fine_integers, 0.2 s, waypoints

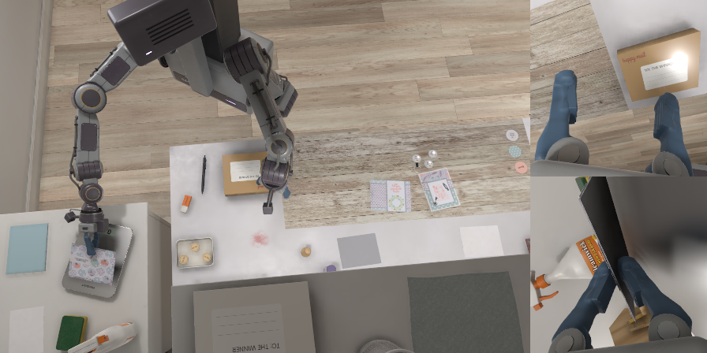R 677 -82 132, 83 41 -37, -36 -10 -93, 0. L 274 325 236, 0 0 -100, 0 -100 0, 72. Base. Camera 528 424 1318, -24 -12 -96, -46 89 0
67670,-8204,13232,-16699,11200,-6836,10,27440,32532,23563,-31394,-16,-12,7200,0,0,0

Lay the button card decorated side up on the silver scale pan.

67882,-8292,12377,-16614,11332,-6974,0,27438,32507,23553,-31409,-16,-7,7200,-51,-8,3
